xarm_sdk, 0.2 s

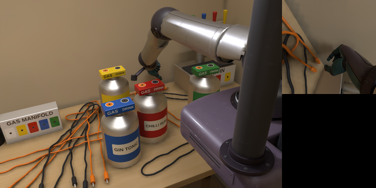R 799 -93 846, 4 -62 -78, 100 5 2, 6, tips 15 31 124, 16 62 125, 6 43 74, -10 40 65, -22 39 59. Base. Camera -318 445 1464, 81 -32 -50, -39 -92 -5
arm.set_servo_cartesian([799.3, -93.5, 845.9, 178.6, 38.6, 91.9])
arm.set_gripper_position(56)
arm.move_thumb(15.3, 31.2, 123.6)
arm.move_index(15.6, 61.7, 125.0)
arm.move_middle(5.8, 43.4, 73.6)
arm.move_ring(-10.0, 39.9, 65.1)
arm.move_little(-21.5, 39.1, 58.8)
base.move(0.0, 0.0, 0.0)

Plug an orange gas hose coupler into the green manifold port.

arm.set_servo_cartesian([803.5, -95.4, 831.0, 177.9, 38.7, 91.6])
arm.set_gripper_position(89)
arm.move_thumb(14.8, 28.8, 124.2)
arm.move_index(14.6, 65.2, 125.7)
arm.move_middle(5.8, 43.6, 74.8)
arm.move_ring(-9.6, 39.9, 66.5)
arm.move_little(-21.0, 39.1, 60.1)
base.move(-0.1, 0.2, 0.0)
